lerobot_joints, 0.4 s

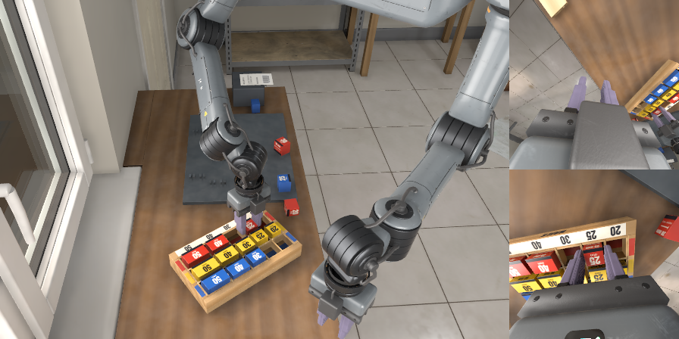R joints 18 30 -68 86 -51 -53 37, 277 -131 57, 0 0 -100, -97 24 0, 37. L joints 5 -2 1 92 -21 -97 20, 460 214 204, 0 0 -100, 0 -100 0, 30. Torso joints 622. Base. Camera 895 374 946, -59 -46 -66, -63 78 1
{"right_j1.pos": 18.0, "right_j2.pos": 29.6, "right_j3.pos": -67.8, "right_j4.pos": 85.8, "right_j5.pos": -50.8, "right_j6.pos": -53.3, "right_j7.pos": 36.8, "right_grip.pos": 40, "left_j1.pos": 5.3, "left_j2.pos": -2.4, "left_j3.pos": 1.5, "left_j4.pos": 91.6, "left_j5.pos": -21.1, "left_j6.pos": -97.3, "left_j7.pos": 19.8, "left_grip.pos": 32, "t1.pos": 622.1, "forward.pos": 0.0, "left.pos": 0.0, "turn_left.pos": 0.0}

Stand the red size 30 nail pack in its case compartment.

{"right_j1.pos": 17.2, "right_j2.pos": 30.8, "right_j3.pos": -64.4, "right_j4.pos": 91.3, "right_j5.pos": -58.3, "right_j6.pos": -55.9, "right_j7.pos": 42.3, "right_grip.pos": 40, "left_j1.pos": 5.3, "left_j2.pos": -2.3, "left_j3.pos": 1.4, "left_j4.pos": 91.6, "left_j5.pos": -21.1, "left_j6.pos": -97.2, "left_j7.pos": 19.9, "left_grip.pos": 32, "t1.pos": 622.1, "forward.pos": 0.0, "left.pos": -0.2, "turn_left.pos": 0.0}
